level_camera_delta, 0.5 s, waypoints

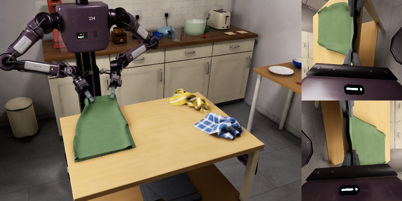R -347 720 1361, 55 70 -45, 28 -66 -69, 6. L -233 721 1408, -9 71 -70, -28 66 70, 5. Base. Camera 1597, 0 47 88, 100 0 0

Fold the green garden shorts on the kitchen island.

R499471505522500508499 L497471504522501509495 B500500500
